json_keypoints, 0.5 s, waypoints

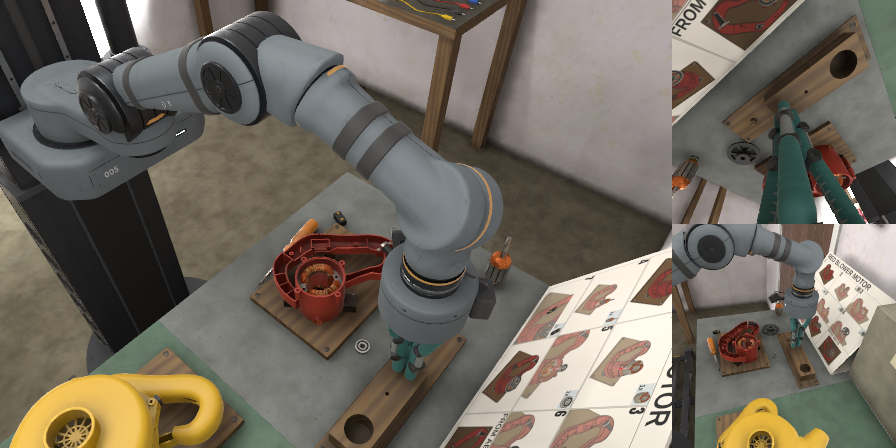R 700 43 58, -1 0 -100, 8 -100 0, 6. Camera 825 -267 670, -43 53 -73, 77 64 2
{"arm": {"points": [700.8, 42.8, 178.2, 699.1, 55.7, 58.2, 701.1, 29.5, 58.2]}}

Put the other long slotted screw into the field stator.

{"arm": {"points": [701.4, 42.5, 221.5, 699.9, 52.4, 101.5, 701.4, 32.3, 101.5]}}
